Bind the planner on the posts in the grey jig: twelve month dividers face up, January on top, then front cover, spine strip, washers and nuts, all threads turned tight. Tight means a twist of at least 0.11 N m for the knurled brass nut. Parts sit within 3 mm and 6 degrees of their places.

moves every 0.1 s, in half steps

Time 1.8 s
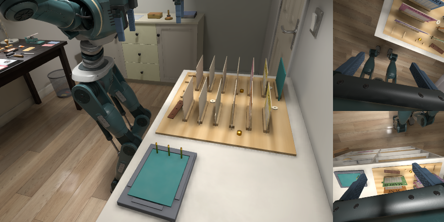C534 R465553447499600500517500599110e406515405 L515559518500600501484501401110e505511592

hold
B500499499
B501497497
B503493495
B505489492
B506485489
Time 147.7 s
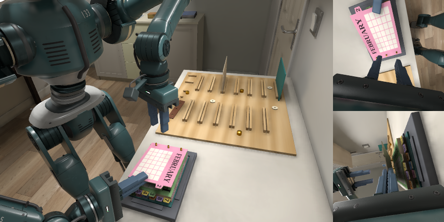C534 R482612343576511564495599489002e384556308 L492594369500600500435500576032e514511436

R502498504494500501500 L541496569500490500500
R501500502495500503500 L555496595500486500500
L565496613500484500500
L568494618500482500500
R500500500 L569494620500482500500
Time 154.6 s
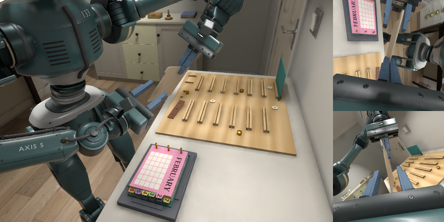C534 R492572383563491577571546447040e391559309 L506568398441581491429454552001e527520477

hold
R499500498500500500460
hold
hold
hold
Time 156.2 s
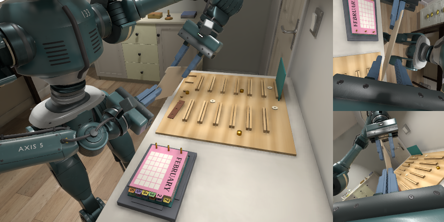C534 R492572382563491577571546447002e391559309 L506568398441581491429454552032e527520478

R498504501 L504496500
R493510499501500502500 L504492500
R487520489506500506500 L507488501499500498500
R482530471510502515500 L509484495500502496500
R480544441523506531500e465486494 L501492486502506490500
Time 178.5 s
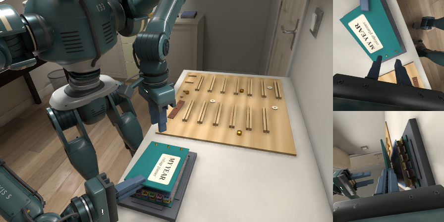C534 R481611340576515563492599487003e388557338 L492594370500600500449500586032e511510437

hold
hold
R500500500500500500518 L502500512500514500506
L507500530500534500500
L512500552500560500500
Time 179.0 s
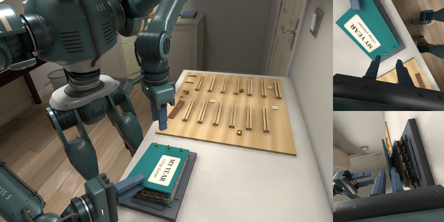C534 R481612340576515563492599487018e388558338 L493594374500600500463500593038e513510439

L515502571499580498500
L518506585499596498500
L518508588500602500500
L518510588502604499500
L518510588502604499500e542504570
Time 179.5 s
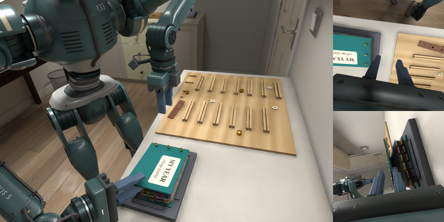C534 R481611340576515563492599487021e388558338 L497596396500600500549500587038e526509456

Re504494498 L519510587500604500500e540508574
R498500496 L520510589500606500500e538512579
R492500486 L520512589501604497500e534514580
R484500474 L518516588501602497500e528518578
R477494462 L517534586502594499500e526526574
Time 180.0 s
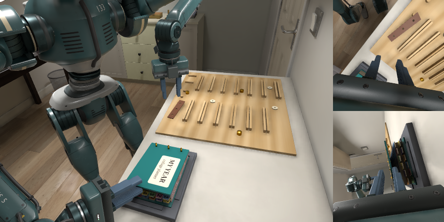C534 R479612337576515563492599487021e389557338 L501598417500600500598500521038e535513477

R475486457500500500519 L517552582502586499500e525536568
R475476457 L517572575502572499500e529568562
R478468464 L514580565500560500500e526588561
R486470474 L510568549500542500500e517570548
R492480484 L508546532502526499500e508544528
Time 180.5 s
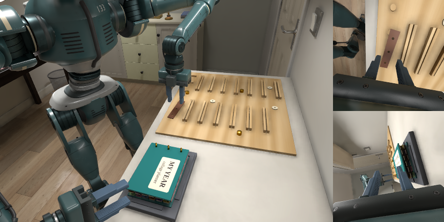C534 R474605327577515563492599487040e388555337 L504616436500600500591500459038e541529493

R494490492 L503522514502512499500e505522513
R498496496 L500508504500504500500
R500500500
L500500500
hold
hold
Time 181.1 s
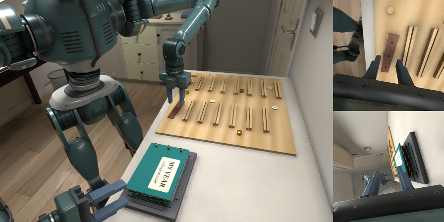C534 R473604327576515563492599487040e387554337 L504618438500600500590500456038e542532495

L501510502505500497500
L501522502509500495500
L501532502509500495500
L501534502507500496500e500526475
L501528502e501528488
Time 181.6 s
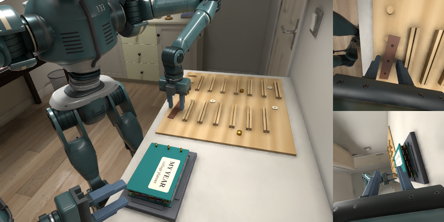C534 R473604327577515563492599487040e387554337 L505624438503600506590500456038e542535489

L500516500502500499500e502524499
L502506499
hold
hold
L500500500500500500462
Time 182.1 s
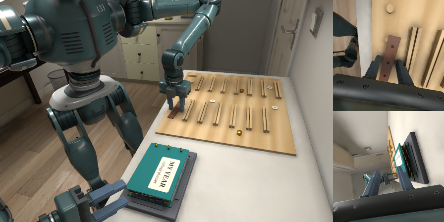C534 R473604327577515563492599487040e387555337 L505626438504600507590500456038e542538489

hold
hold
hold
hold
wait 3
L500494500
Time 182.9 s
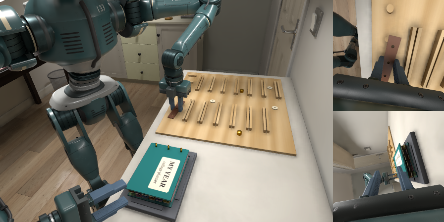C534 R473604327577515563492599487040e387555337 L505626438504600507590500456023e542538489

L500488500
L498472496500502500500
L499458489500508500500
L498446462498528501500
L496446434499550503500
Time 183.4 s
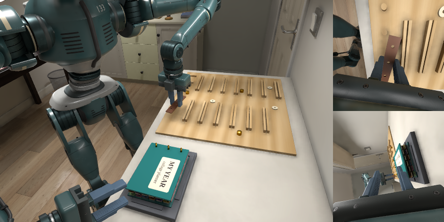C534 R473604327577515563492599487040e387555337 L505616433504600505583500444023e542534489

L495452398499574503500e488466422
L495466376497592504500e481476406
L494478365496604505500
L494488362497606506500
L494498365498602505500
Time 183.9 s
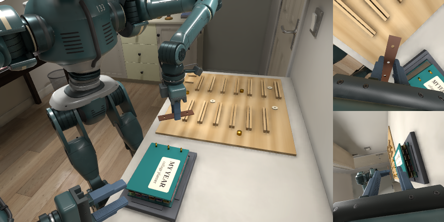C534 R473604327577515563492599487040e387554337 L504610400502600501512501401023e537530465

L495504376497592504500
L495506405497568504500
L499508439499544503500
L500506470500522500500
hold
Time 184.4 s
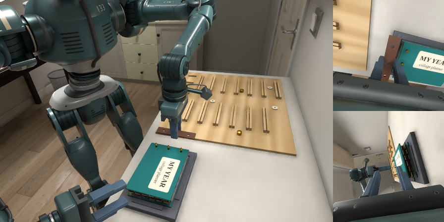C534 R473604327577515563492599487040e387554337 L503611382500600501467500406023e530535449

hold
hold
L495502491
L486504478
L477506465
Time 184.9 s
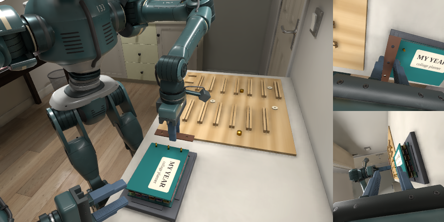C534 R473604327577515563492599487040e387554337 L502611380500600501467500406023e528536447

L472506461
L479506468
L487506480
L495506491
L499506498498500501500
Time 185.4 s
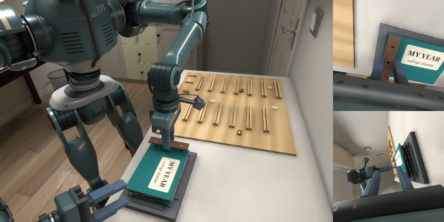C534 R473604327576515563492599487040e387554337 L497613373500600500467500406023e523538440

L500506500
L500506500
L500506500
L500508500
L500508500
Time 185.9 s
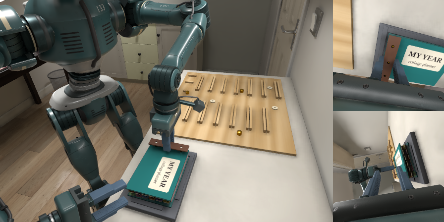C534 R473604327577515563492599487040e387554337 L497615373500600500467500406023e523539440

L500506500
L501504502
L501504502
hold
hold
hold
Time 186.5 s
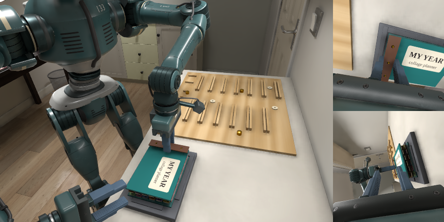C534 R473604327577515563492599487040e387554337 L497616373500600500467500406023e523540440

L500504500
hold
L500506500
L500504500500500500510
L500504500500500500508
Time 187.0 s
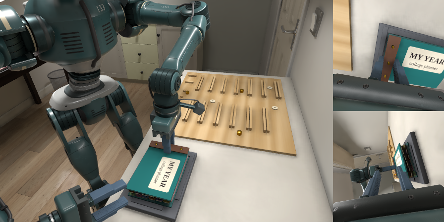C534 R473604327577515563492599487040e387554337 L497617373500600500467500406024e523540440

hold
hold
L500498500500500500496
L500488500
L502476504500498500500e502476504
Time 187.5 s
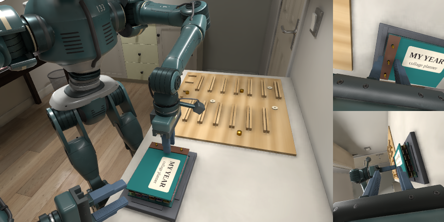C534 R473604327577515563492599487040e387554337 L497615373500600500467500406027e523540440

L516466514500488500500e512472514
L536460529500472500500
L562470553500452500500
L583482571500434500500
L597494584500422500500
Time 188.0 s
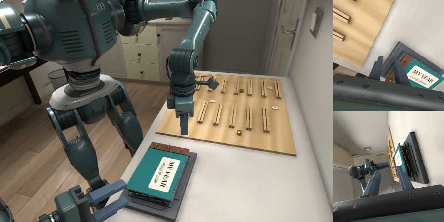C534 R473604327576515563492599487040e388554337 L509608383500600500499500400027e532533452

L602498588501416502500
L602504588501414502500e537490598
L604506587503412501500
L604506587502412499500
L604506589500412500500
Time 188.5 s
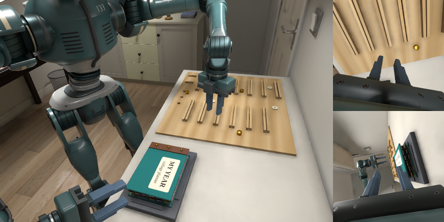C534 R473604326577515563492599487040e387554337 L538609409500600500575500434027e541532478

L604508589500412500500
L604508589500412500500
L604508587502414499500e500500568
L602508588501414502500
L604506587500412500500
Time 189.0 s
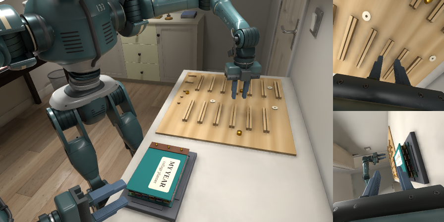C534 R473604327577515563492599487040e387554337 L565611433499600500600501509027e542533499

L603508590500412500500
L601508587500416500500
L604510587500416500500
L602514588502424499500
L602520588500430500500
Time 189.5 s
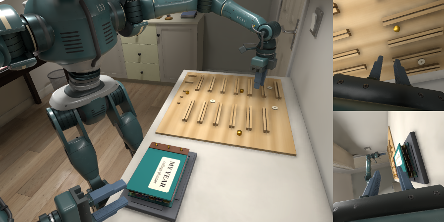C534 R473604327577515563492599487040e387554337 L592614456500600500567500574027e541537507

L596524582500438500500e505516475
L590524574500446500500
L570518555502460499500
L545514537502474499500
L523506517
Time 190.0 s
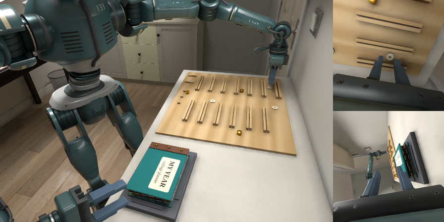C534 R473604327577515563492599487040e387554337 L610619472500600500534500594027e542544498

L507502505499496498500
hold
hold
L500512500
L501524502
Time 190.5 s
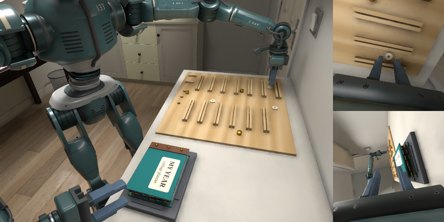C534 R473604327577515563492599487040e387554337 L610621472500600500533500594027e542545498

L501534502
L500536500
L500530500
L500518500
L502508499
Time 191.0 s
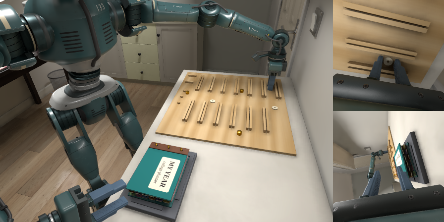C534 R473604327577515563492599487040e387554337 L610627473500600500533500594027e542549495

hold
hold
L500508500500502500473
hold
hold
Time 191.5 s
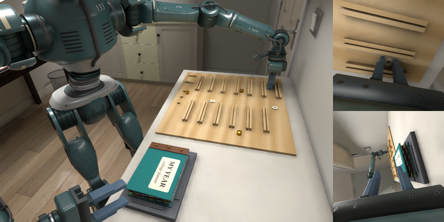C534 R473604327576515563492599487040e387554337 L611627473500600501533499594019e542549495

hold
hold
L499508494498500501500
hold
hold
L499502494
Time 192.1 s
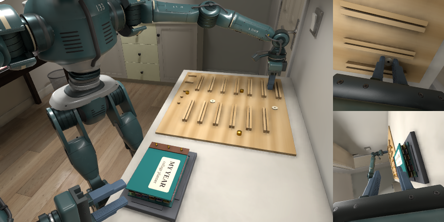C534 R473604327577515563492599487040e387554337 L611627473500600501533499594019e542549494

L499496494
L496480493
L493462495
L476454481
L457456462
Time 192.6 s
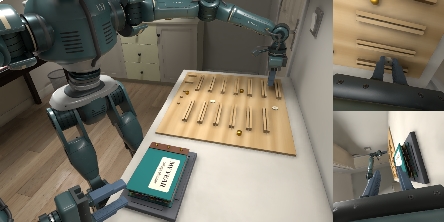C534 R473604327577515563492599487040e387554337 L607619470500600500533500594019e542544499

L433462438
L416468423
L405472415
L401476412e498472501
L403482411
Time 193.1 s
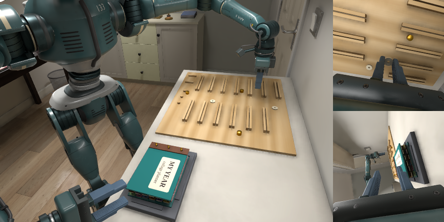C534 R473604327576515563492599487040e387554337 L587612451501600500533500594019e541535507

L402488410
L403492411
L403496411
L400498411e503484442
L401498412501500502500
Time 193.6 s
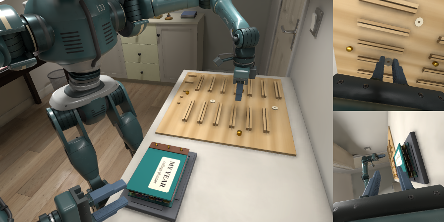C534 R473604327577515563492599487040e387554337 L559610425500600500533500594019e542531496

L400496411
L400498411
L403500411
L404498413e482490412
L403498411e475490407
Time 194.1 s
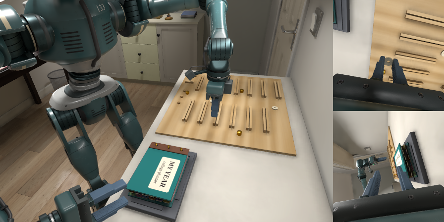C534 R473604327576515563492599487040e387554337 L534610402500600500533499594019e540529475

L403496411
L403500411
L404502413
L406504417
L414506424
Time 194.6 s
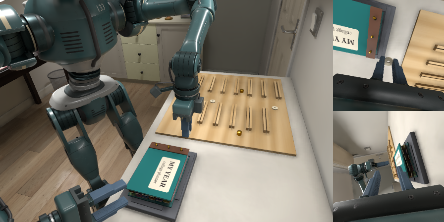C534 R473604327577515563492599487040e387554337 L509610379500600501533499594019e529530449

L434506440
L457506462
L479502482
L494500494
hold
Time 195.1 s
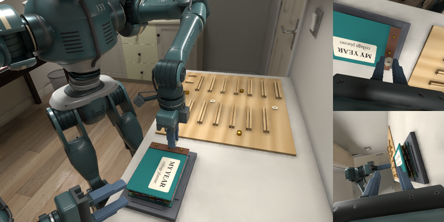C534 R473604327576515563492599487040e387554337 L501611372500600500533500594019e522532440

hold
hold
L512502496
L523504492
L528506492
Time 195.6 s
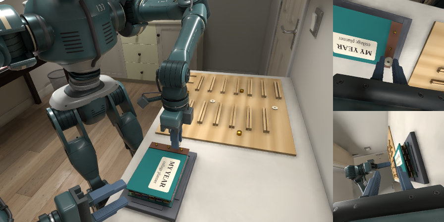C534 R473604327577515563492599487040e387554337 L504611371500600500533500594019e522533440

L526506493
L516506496
L506506499
L500506500
L499506498
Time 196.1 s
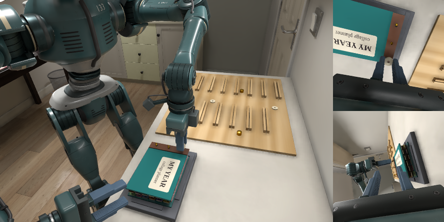C534 R473604327577515563492599487040e387554337 L507613370500600500533500594019e522534440

L499508498
L500508500
L501508502
L501508502
L501508502
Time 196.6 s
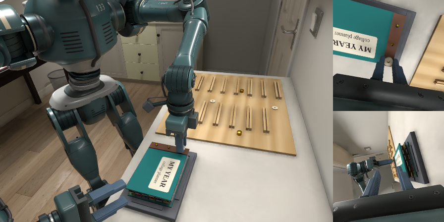C534 R473604327577515563492599487040e387554337 L506614370500600500533500594019e522535439

L503508501
hold
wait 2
L501502502
L501504502
hold
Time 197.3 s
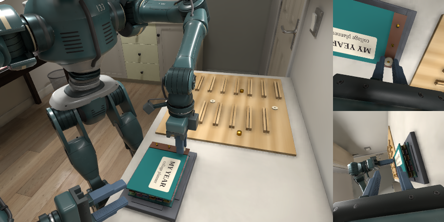C534 R473604327577515563492599487040e387554337 L507616370500600500533500594019e522536439

L500504500500500500510
hold
L500502500
hold
L500498500500500500506
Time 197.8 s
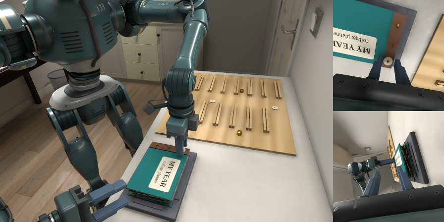C534 R473604327576515563492599487040e387554337 L507616370500600500533500594033e522536439

L500490500
L504480503
L517468511500496500500
L536464524500492500500
L562472539500486500500e533476544
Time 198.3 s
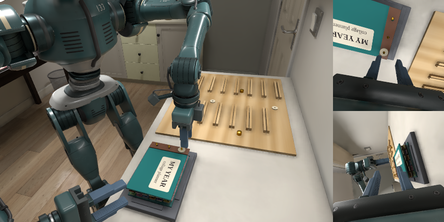C534 R473604327577515563492599487040e387554337 L512609373500600500530500596035e525533443

L587484556501482502500e542482561
L600496564501478502500e544490569
L606502570500476500500
L605506569500476500500
L608508569500476500500
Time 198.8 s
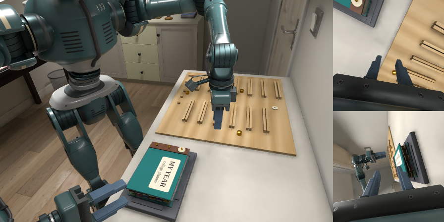C534 R473604327576515563492599487040e387554337 L535609389500600500512500599035e535530461

L608510569500476500500
L608510569502476499500
L608508569502476499500
L608508569500476500500
L608510571500476500500
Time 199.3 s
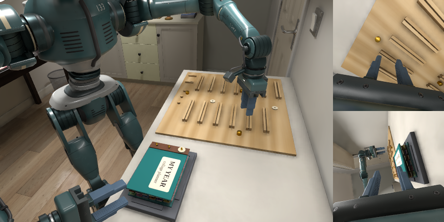C534 R473604327577515563492599487040e387554337 L566611410499600500488500599035e541534476

L605512569500476500500
L605514569502478499500
L602520568499480498500
L598524564499482498500
L591526560500484500500
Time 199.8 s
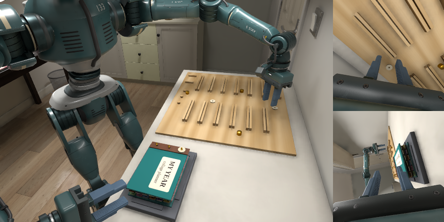C534 R473604327577515563492599487040e387554337 L593616428500600500469500595035e542540480

L567520544502490499500
L544514527501494497500
L522506511
L507502505500498500500
hold
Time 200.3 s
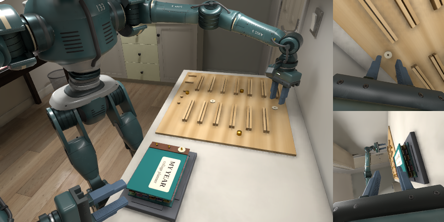C534 R473604327577515563492599487040e387554337 L601619433500600500465500594035e541546475

hold
hold
hold
L500512500
L499524498
L499534498
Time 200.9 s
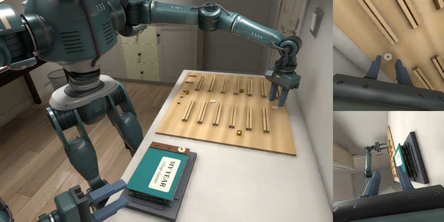C534 R473604327577515563492599487040e387554337 L600622433500600500465500594035e540548474

L500536500
L500530500
L499518498
L500508500
L500504500500500500465
